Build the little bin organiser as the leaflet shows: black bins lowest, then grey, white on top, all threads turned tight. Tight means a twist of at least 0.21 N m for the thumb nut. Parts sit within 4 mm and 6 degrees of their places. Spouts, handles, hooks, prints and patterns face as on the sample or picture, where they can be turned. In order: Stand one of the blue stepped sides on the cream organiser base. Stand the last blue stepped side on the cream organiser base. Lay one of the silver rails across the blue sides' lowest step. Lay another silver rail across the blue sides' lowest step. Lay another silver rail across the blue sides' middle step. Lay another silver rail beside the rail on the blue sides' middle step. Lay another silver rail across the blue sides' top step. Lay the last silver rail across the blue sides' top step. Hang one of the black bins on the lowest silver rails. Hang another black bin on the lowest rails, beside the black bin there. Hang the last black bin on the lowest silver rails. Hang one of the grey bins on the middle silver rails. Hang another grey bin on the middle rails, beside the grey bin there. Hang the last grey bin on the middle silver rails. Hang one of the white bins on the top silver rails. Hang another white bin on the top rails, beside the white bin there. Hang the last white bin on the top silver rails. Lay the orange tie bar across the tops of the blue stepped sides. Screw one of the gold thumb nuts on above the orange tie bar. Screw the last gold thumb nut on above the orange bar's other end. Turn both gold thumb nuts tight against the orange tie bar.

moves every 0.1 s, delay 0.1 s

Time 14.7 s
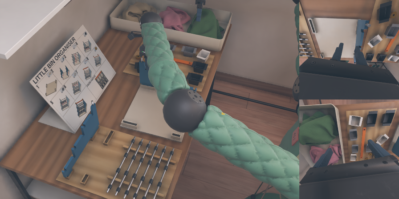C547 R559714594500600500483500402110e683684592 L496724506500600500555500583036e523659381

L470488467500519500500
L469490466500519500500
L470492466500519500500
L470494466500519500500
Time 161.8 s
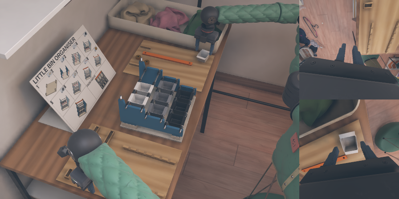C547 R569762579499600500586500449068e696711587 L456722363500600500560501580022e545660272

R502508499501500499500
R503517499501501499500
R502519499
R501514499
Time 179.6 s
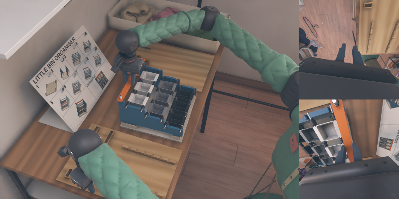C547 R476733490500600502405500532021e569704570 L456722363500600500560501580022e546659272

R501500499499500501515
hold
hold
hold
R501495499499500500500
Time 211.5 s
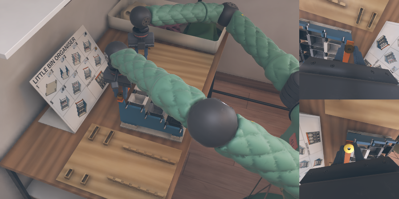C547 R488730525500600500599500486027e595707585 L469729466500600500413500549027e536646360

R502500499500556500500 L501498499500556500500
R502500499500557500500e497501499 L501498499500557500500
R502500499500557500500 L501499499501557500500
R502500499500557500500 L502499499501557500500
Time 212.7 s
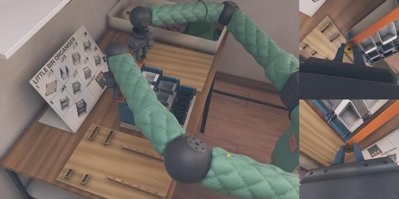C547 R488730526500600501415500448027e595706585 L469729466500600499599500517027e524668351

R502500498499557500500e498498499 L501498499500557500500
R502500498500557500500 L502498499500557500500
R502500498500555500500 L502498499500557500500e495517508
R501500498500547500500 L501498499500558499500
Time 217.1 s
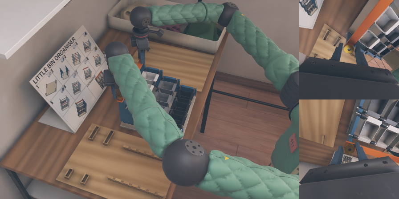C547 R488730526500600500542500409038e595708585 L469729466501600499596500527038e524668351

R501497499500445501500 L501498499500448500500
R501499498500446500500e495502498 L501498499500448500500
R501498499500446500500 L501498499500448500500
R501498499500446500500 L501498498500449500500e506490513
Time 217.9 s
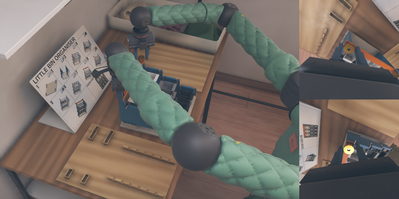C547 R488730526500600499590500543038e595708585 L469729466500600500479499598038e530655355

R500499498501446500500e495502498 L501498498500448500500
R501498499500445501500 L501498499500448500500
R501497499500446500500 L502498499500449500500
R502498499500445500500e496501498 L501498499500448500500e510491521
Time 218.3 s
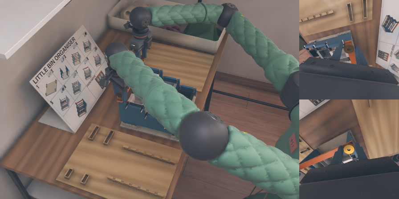C547 R488730526500600500535500594038e594709585 L469729466500600500418500558038e534648358

R501498498500451500500 L501498499500453500500
R501497500500462500500 L501497499500463500500
R501498499500476500500 L501498498500477500500
L501499498500490500500
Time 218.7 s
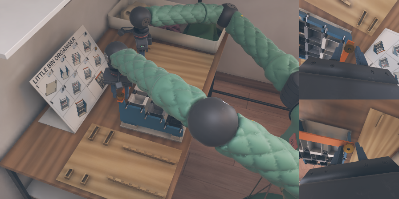C547 R488730526501600500479500598038e594709585 L469729466500600500400500507038e539643363

L501499498
R501498499500500500484 L501498499500500500484
L501498499
hold
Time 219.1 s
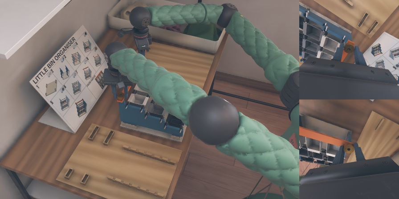C547 R488730525501600500477500597027e594709585 L469729466500600500400500505029e539642363

hold
hold
R501498499500507500495 L502499499500508500493
R501498499500519500500 L502499499500520500504
R501498499500534500500 L501499499500533500500
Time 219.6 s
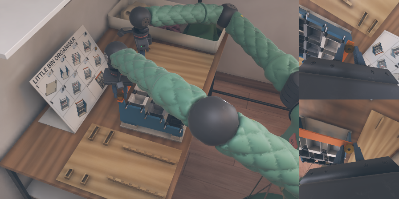C547 R488730526501600500489500599027e594709585 L469729466500600500402500517028e538644362

R501498499500545500500e498498499 L501499499501545500500
R501498499500553500500 L501499499501553500500
R501498498501554500500 L501499499500554500500
R501498498501554500500 L501499499500554500500
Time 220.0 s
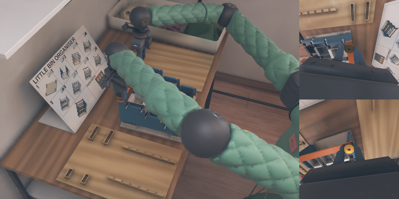C547 R488730525500600500556500583027e594709585 L469729466500600500437500577028e533651357

R501498499500554500500e497500499 L502499499500554500500e487525500
R501498499500555500500 L502499499501555500500
R502498499500555500500 L502499499501555500500
R501498499500555500500e497501499 L501499499501555500500
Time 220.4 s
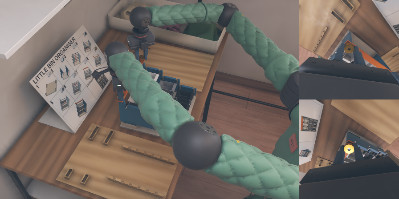C547 R488730525500600500598500519027e594708585 L469729466500600500510500600028e528658354

R501498499500554500500 L501499499500554500500
R501498499500555500500 L501499499500554500500
R502498499500555500500e496499498 L501499499500554500500
R502498499500555500500 L502499499500555500500e493522505
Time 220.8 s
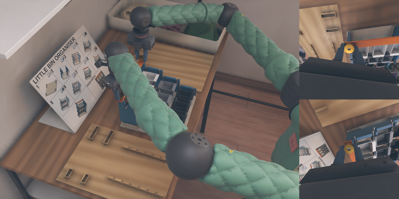C547 R488730526500600500582500443027e595708585 L469729466500600500577500564028e525665352

R501498499500554500500 L502499499500555500500
R501498499500555500500 L502499499500555499500
R501498498500555500500e495500498 L501499499500555499500
R502498498500554500500 L501499499500554500500
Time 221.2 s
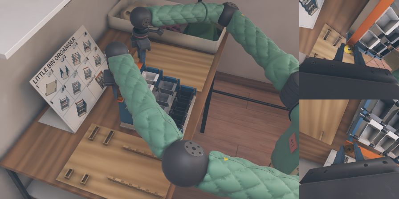C547 R488730526500600500518500402027e595707585 L469729466500600499600500490028e522671351

R502498498500554500500 L502499499500554500500
R502499499499554500500e496500498 L502499499500555500500
R502499499499554500500 L502499499500555499500e496518508
R502498499500554500500 L502499499500554499504
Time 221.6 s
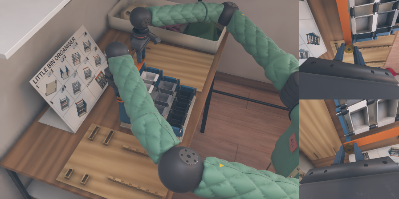C547 R488730526500600500444500417027e595707585 L469729466500600499563500422027e521676350

R502498498500555500500 L502499499500554500500
R502498498500554500500 L501499499500554500500
R502498498499555500500e496499498 L501499499500554500500e497514508
R502498498499555500500 L501499499500555500500
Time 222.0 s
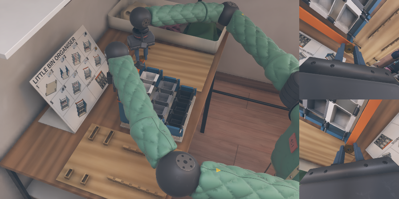C547 R488730526500600501402500482027e595706585 L469729466500600499490499400027e519681349

R502498499500554500500 L501499499500555500500
R501499499500548500500 L501499499500549500500
R501498498500540500500e496498498 L501499499500539500500
R501498498500525500500 L501499499500525500500
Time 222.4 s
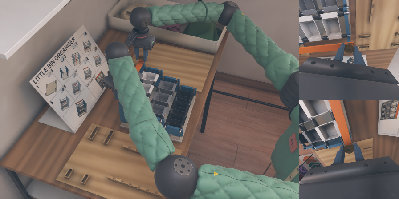C547 R488731526500600501412500548027e595706585 L469729466500600500429499429027e519684349

R501498499500511500500
hold
L502499499500500500500
R501498499500500500511 L501499499500500500511
hold
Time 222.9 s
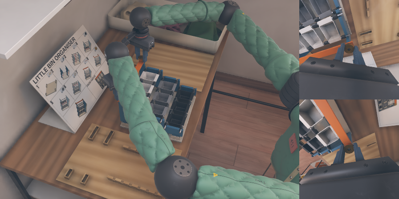C547 R488731526500600500417500556027e595705585 L469729466499600500422499437027e518685349

hold
hold
hold
R502498499500493500500 L502497499500493500500
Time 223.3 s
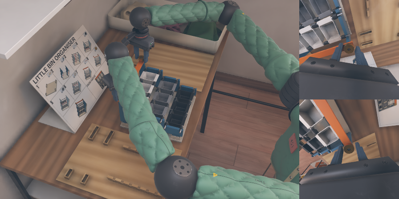C547 R488731526500600500417500556038e595705585 L468730466500600500423500437038e518685349

R502498499500481500500 L502497499500481500500
R501498499500467500500 L502498499500466500500e501498509
R501498498500455500500 L501499499500455500500
R501498498500447500500 L501498499500448501500
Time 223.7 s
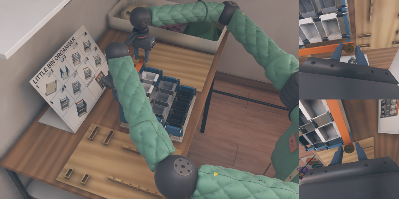C547 R488731526500600500403500525038e595706585 L469729466500600499449500414038e519682349

R501499499500446500500 L501499499500446501500
R501498499500446500500e496502498 L502498499501446500500e502495509
R501498499500446500500 L501498499501446500500
R501497499500446500500 L501497498500446500500
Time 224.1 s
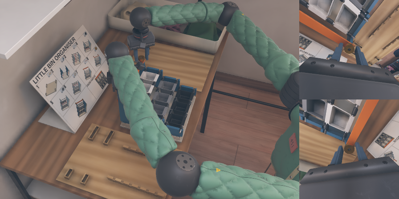C547 R488731526500600500414500450038e595707585 L469730466500600500524500403038e520678350

R501498499500446500500e495501498 L502499498500446500500
R501498499500446500500 L501499499500447500500
R501498499500445500500 L501498499500445500500
R501499499500445500500 L501498499500445500500e503494511
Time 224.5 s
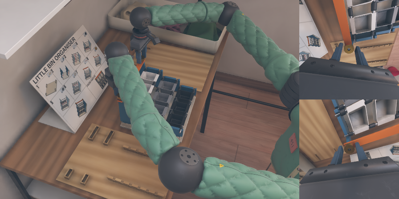C547 R488730525500600500474500403038e595707585 L469730466501600499585499447038e521674350

R501498499500445500500 L502498499500445500500
R501498499500445500500e495501498 L501498499500445501500
R501498499500446500500 L501499499500446501500
R501498499500445500500 L501498499500445500500e505492512
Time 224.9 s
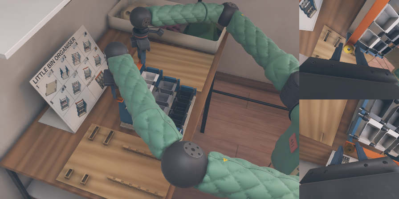C547 R488731526500600500550500413038e595707585 L469730466500600499597500523038e524668351

R501498499500445500500 L502498499500445500500
R501498499500446501500e495502498 L501498499500446500500
R501498499500445501500 L501498499500446500500
R502498499500445500500 L501498498500445501500
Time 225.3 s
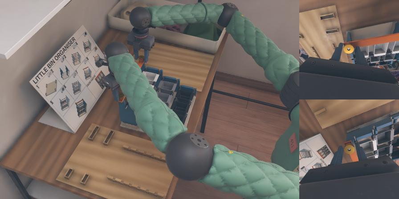C547 R488731526500600499597500474038e595708585 L469730466501600500552500585038e526662353

R501498498500445500500e495502498 L502498499500445501500
R501498499500446500500 L501498499500446500500
R501498499500445501500 L501498499500445500500e508490517
R501499499500446501500 L501498499500446500500
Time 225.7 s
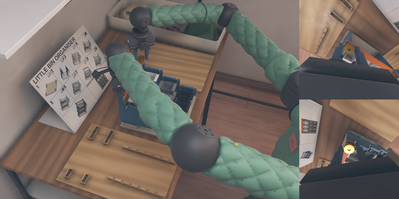C547 R488730526500600499586500551038e595709585 L469730466501600500476500597038e530655355

R501498499500446500500e495501498 L501497499500446500500
R501497499501446500500 L500498499500446500500
R501497498500446501500 L501498499500446501500
R501499499500453500500e498501499 L502499499500453501500
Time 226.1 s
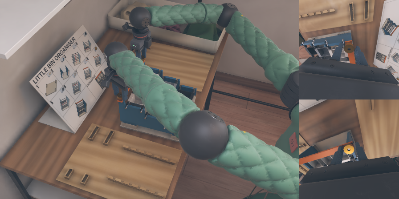C547 R488730525500600500524500597038e594709585 L469730466500600500414500551038e535647359

R502498499500462500500 L501498499500462500500
R501497499500475500500 L501498498500476500500
R501497499500489500500 L501498498500489500500
hold
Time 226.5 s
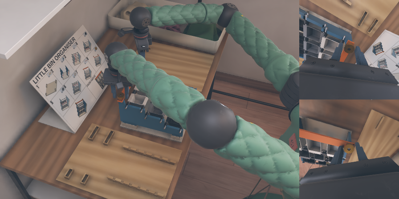C547 R488730526501600500477500597038e594709585 L469729466499600500400499506038e538644362

R501498499500500500484 L501498499500500500484
hold
hold
hold
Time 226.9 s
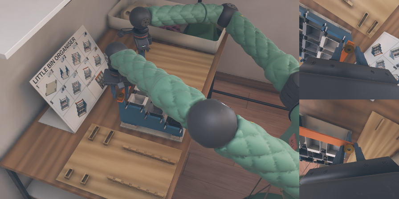C547 R488730526501600500476500597028e594709585 L469730466500600500400500505028e538644362

hold
R501498499500508500495 L501498499500508500500e495509507
R501498499500520500500 L501498499500520500500
R501498499500534500500 L501498499500534500500
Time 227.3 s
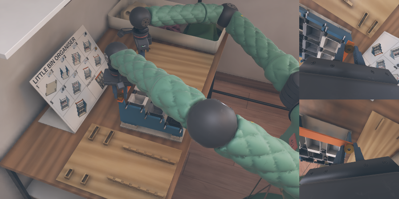C547 R488730526501600500484501599027e594708585 L469729466500600500401500513027e537644362

R501499498501545500500 L501499499501545500500
R501499498501552500500 L501499499501552500500
R501499499500554500500 L502499499501553500500
R502499499500554500500e498499499 L502499499500553500500
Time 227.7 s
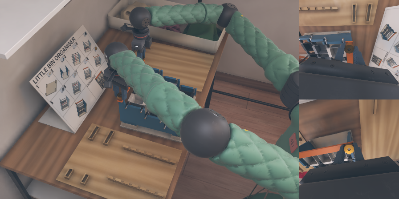C547 R488730525500600500548500588027e594709585 L469730466500600500430500571027e532652357

R502499499500554500500 L502499499500555500500
R501499499500554500500 L501499499500555500500e488525501
R501499499500554500500 L501499499501554500500
R501499499500555500500 L501499499500554500500
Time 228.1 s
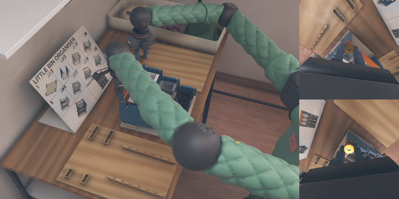C547 R488731525500600499596500529027e595708585 L469730466500600500501500600027e528659353

R501499499500555500500e496498498 L502499499500554500500
R501499499500554500500 L502499499500554500500
R501499499500554500500 L502499499501555500500
R501499499500555499500 L501499499500555500500e492521505
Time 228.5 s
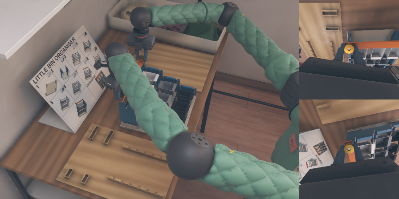C547 R488731526499600500588500453027e595708585 L469730466500600500570500571027e525666351

R501499499500555500500 L501499499500555500500
R501499499500554500500 L501499499500554500500
R501499499500555500500e495501498 L501499499500555500500
R501499498500555500500 L501499499500556500500
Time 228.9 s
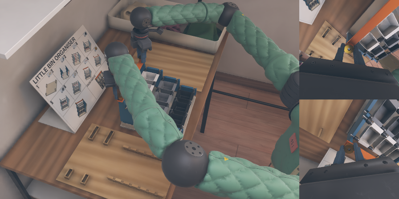C547 R488731526500600500528500404027e595708585 L469730466500600499600500500027e522672350

R501499498500554500500 L501499499500554500500
R501499499500555500500e496499498 L502499499500555500500e496516508
R501499499500556500500 L502499499500555500500
R502499499499555500500 L502499499500555500500
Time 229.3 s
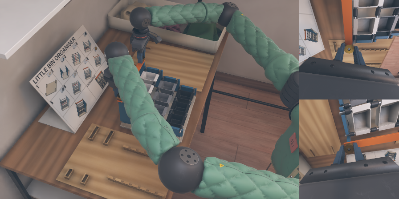C547 R488731526500600501452501412027e595707585 L469730466500600499570500429027e521677350

R501499499500554500500e497501499 L501499499500554500500
R501499498500554500500 L501499499500554500500
R501499498500554500500 L501499499500554500500
R501499499500554500500e498498499 L501499499500554500500
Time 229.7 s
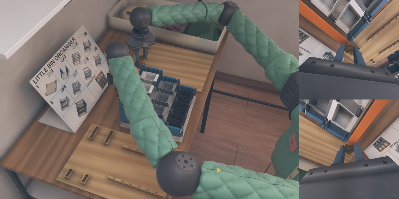C547 R488731526500600500404500472027e595707585 L469730466500600500499500400027e519681349

R501499499500555500500 L501499499500555500500
R501499499500548500500 L501499499500548500500e498511508
R501499499500539500500 L501499499500539500500
R501499499500525500500 L501499499500525500500
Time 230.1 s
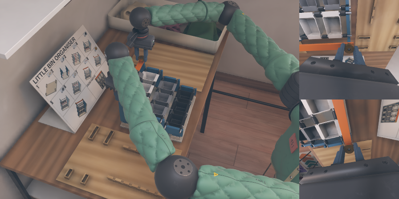C547 R488731526500600500410500543027e595706585 L469730466500600500433500426027e518684349

R501499499500511500500 L501499499500511500500
hold
hold
R501499499500500500511 L501499499500500500511
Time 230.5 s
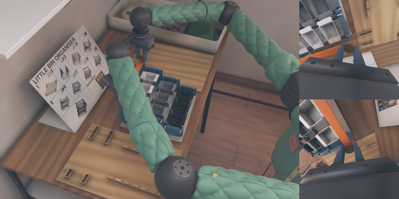C547 R488731526500600500418500557027e595706585 L469730466500600500422500437027e518685349

hold
hold
R501498498
R502497498500497500500 L502497499500497500500
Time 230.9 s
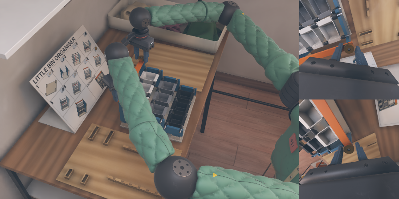C547 R488731526501600500418500557038e595706585 L468730466500600500422500437038e518685349

R502497498500486500500 L502497499500487500500
R501498499500473500500 L501498499500474500500
R501498499500460500500 L501498499500460500500
R501498499500451501500e495502498 L501498499500451500500
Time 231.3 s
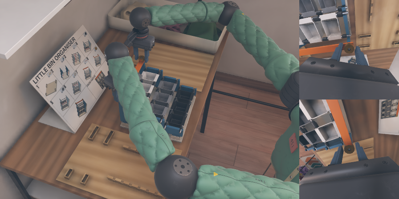C547 R488731526501600500403501525038e595706585 L469730466500600499448500415038e519684349

R501498499500446501500 L502499499500446501500
R501498499500445500500 L502499499500445501500
R501498499500446500500e495501498 L501498499500446500500e503495509
R501498499500446500500 L500498499501446500500
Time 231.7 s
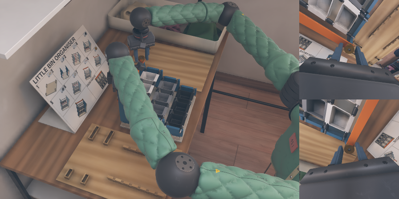C547 R488731526500600500414500449038e595707585 L469730466500600499524499403038e520680350

R501498499500447500500 L501498499500446500500
R501498498500445500500 L502499499500445500500
R501498499500445500500e496501498 L502498499500446500500e503494510
R501498499500445500500 L502498499500445501500
